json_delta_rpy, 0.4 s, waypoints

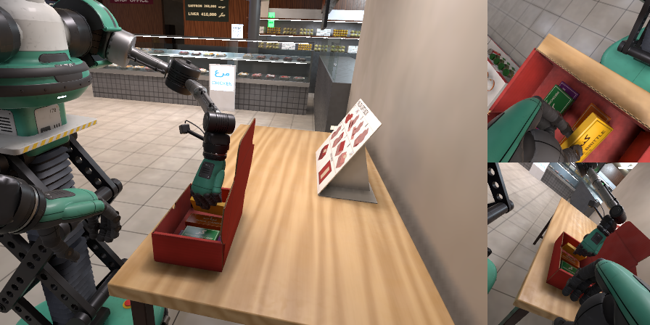R 346 -305 167, 3 21 -98, 18 96 21, 31, tips 15 24 124, 21 70 126, 4 70 125, -13 71 122, -27 72 109. L 456 25 71, 11 40 -91, 26 87 41, 0, tips 19 -36 124, 17 -58 125, 7 -45 62, -10 -43 56, -22 -42 51. Base. Camera 663 -644 487, -16 91 -39, 98 19 4

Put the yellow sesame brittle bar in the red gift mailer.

{"right": {"position": {"x": -0.2, "y": -0.1, "z": -0.1}, "thumb": {"thumb_x": 0.1, "thumb_y": -0.1, "thumb_z": -0.2}, "index": {"index_x": 0.0, "index_y": 0.3, "index_z": -0.8}, "ring": {"ring_x": 0.0, "ring_y": -0.1, "ring_z": 0.0}, "little": {"little_x": -0.4, "little_y": -0.3, "little_z": 0.0}}, "left": {"position": {"x": 0.3, "y": 0.1, "z": -2.3}, "rotation": {"roll": -0.1, "pitch": -0.1, "yaw": 0.0}, "grip": 0.03, "thumb": {"thumb_x": -0.2, "thumb_y": 2.1, "thumb_z": 0.2}, "index": {"index_x": -0.5, "index_y": -2.3, "index_z": 0.2}, "middle": {"middle_x": 0.0, "middle_y": -0.1, "middle_z": 0.0}, "ring": {"ring_x": -0.1, "ring_y": -0.2, "ring_z": 0.0}, "little": {"little_x": 0.4, "little_y": 0.0, "little_z": -0.1}}, "base": {"forward": -0.1, "left": 0.1, "turn_left": 0.0}}
